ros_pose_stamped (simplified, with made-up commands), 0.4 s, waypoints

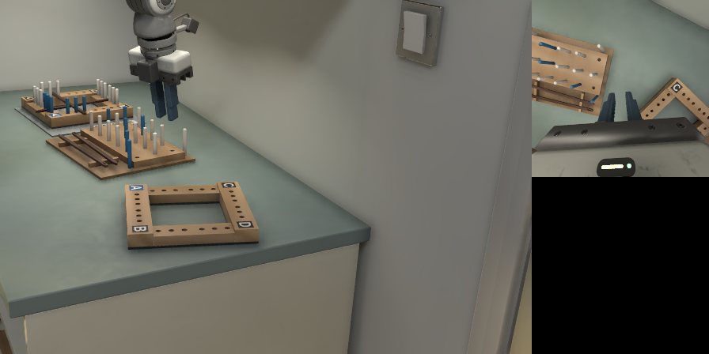R 666 194 934, 17 9 -98, 41 -91 -1, 18. Base. Camera 107 -962 1303, 53 77 -36, 83 -55 5
pose: {position: {x: 0.6664, y: 0.1937, z: 0.9342}, orientation: {x: -0.973, y: -0.211, z: -0.094, w: 0.024}}
gripper: {position: 0.0179}
base: {forward: 0.0000, left: 0.0000, turn_left: 0.000}

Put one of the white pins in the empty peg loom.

pose: {position: {x: 0.7423, y: 0.2753, z: 0.9157}, orientation: {x: -0.952, y: -0.278, z: -0.125, w: 0.034}}
base: {forward: 0.0001, left: 0.0000, turn_left: 0.000}
